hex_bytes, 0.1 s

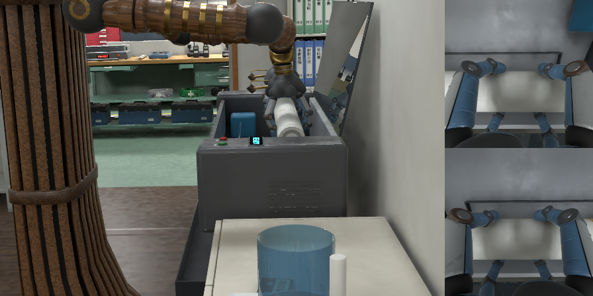R 203 417 2079, 9 100 0, 74 -6 67, 106, tips 0 -68 178, 61 -7 178, -9 58 177, -57 10 177. L 219 417 2389, 9 100 -1, -67 6 74, 104, tips 0 67 178, 58 9 177, -11 -57 177, -58 -10 177. Camera 1383, -1 22 97, 100 3 0

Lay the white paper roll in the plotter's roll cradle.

8067F88C280080080088B8008008008008008008008008008008008008098028C88008008008B2800800800800800800800800800800800800
